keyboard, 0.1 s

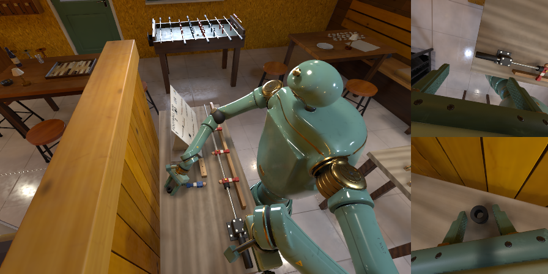R -197 907 460, -52 73 -44, -64 0 77, 50. L 129 592 117, 0 100 0, -17 0 99, 110. Base. Camera 926, -1 74 68, 100 1 0

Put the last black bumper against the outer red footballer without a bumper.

R> x40
